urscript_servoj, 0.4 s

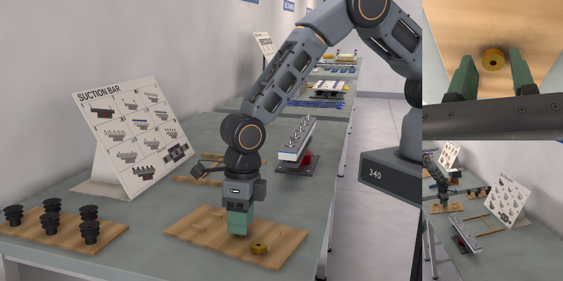R joints 5 49 93 0 39 38, 555 -39 37, 0 0 -100, -69 -73 0, 42. Torso joints 541. Base. Camera 927 611 416, -41 -87 -27, -91 42 0
servoj([0.0802, 0.8466, 1.6180, 0.0069, 0.6773, 0.6694])
rq_move(141)
set_torso([0.541])
set_base([0.000, 0.000, 0.0000])

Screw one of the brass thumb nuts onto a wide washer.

servoj([0.0808, 0.8690, 1.6130, 0.0069, 0.6589, 0.6687])
set_base([0.000, 0.000, 0.0006])
